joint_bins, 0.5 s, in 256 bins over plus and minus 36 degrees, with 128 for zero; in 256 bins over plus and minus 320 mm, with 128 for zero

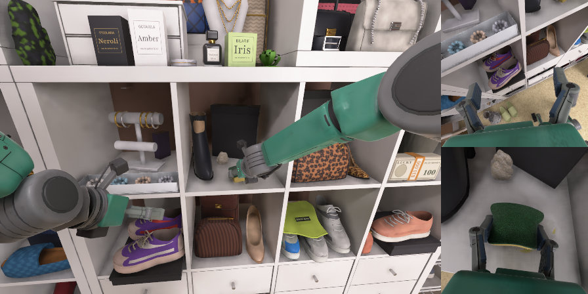R joints 125 -7 24 76 76 17 98, 746 -55 249, 77 15 -62, 19 -98 0, 72. L joints 161 9 14 139 19 28 153, 485 215 291, 75 -13 -65, -17 -98 0, 116. Torso joints 396. Base. Head 2 20. Camera 136 3 580, 94 3 -35, 3 -100 0

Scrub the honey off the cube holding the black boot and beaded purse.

129 133 127 132 119 127 133 154 128 128 128 128 128 128 128 255 128 128 128 128 128 128
